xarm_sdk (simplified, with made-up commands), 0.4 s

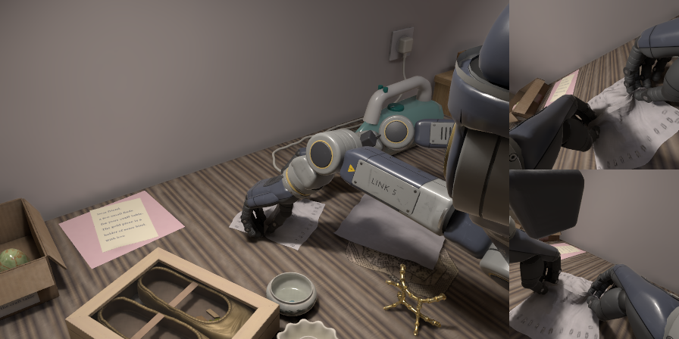R 567 -36 27, 10 57 -82, 91 28 30, 1, tips 17 44 122, 21 59 125, 4 60 124, -12 55 121, -28 57 109. L 527 65 13, 4 1 -100, -94 -34 -4, 0, tips 15 -46 120, 21 -61 124, 4 -61 124, -12 -59 122, -28 -62 109. Camera -20 550 572, 67 -55 -51, -64 -77 -2
right.set_servo_cartesian([567.5, -35.7, 26.7, 159.7, -29.2, 117.5])
right.set_gripper_position(5)
right.move_thumb(16.6, 43.9, 121.8)
right.move_index(20.9, 59.3, 125.2)
right.move_middle(4.1, 59.6, 124.4)
right.move_ring(-12.3, 54.7, 121.5)
right.move_little(-28.0, 57.0, 109.3)
left.set_servo_cartesian([527.5, 65.1, 13.2, -177.7, -0.1, -69.9])
left.set_gripper_position(0)
left.move_thumb(15.4, -46.0, 120.5)
left.move_index(20.6, -60.6, 123.9)
left.move_middle(3.9, -61.4, 123.9)
left.move_ring(-12.3, -59.2, 121.7)
left.move_little(-27.6, -61.9, 109.4)

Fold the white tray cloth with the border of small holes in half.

right.set_servo_cartesian([567.5, -35.5, 26.6, 159.8, -29.2, 117.5])
right.set_gripper_position(0)
right.move_thumb(17.3, 53.9, 117.9)
right.move_index(20.4, 49.6, 121.7)
right.move_middle(3.8, 56.7, 122.9)
right.move_little(-27.9, 56.9, 109.4)
left.set_servo_cartesian([524.5, 64.8, 11.7, -178.2, 0.0, -69.9])
left.move_thumb(17.7, -62.2, 112.6)
left.move_index(20.2, -48.4, 120.3)
left.move_middle(4.5, -55.3, 122.3)
left.move_ring(-12.3, -57.8, 121.7)
left.move_little(-27.6, -59.2, 109.4)
